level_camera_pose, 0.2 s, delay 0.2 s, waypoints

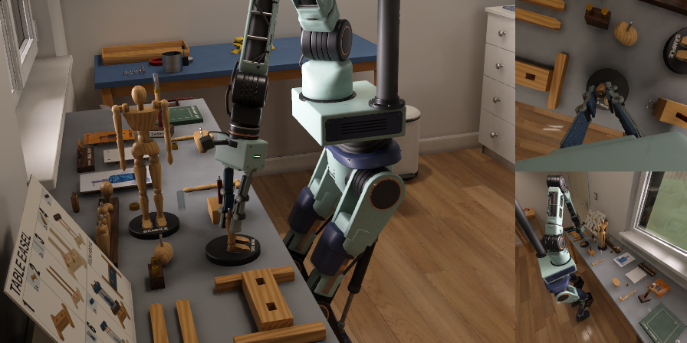R -87 637 1317, -19 97 -15, -68 -2 73, 20. Base. Camera 723, -2 37 93, 100 5 0
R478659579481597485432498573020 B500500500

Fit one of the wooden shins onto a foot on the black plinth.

R478660579479597484432497573011
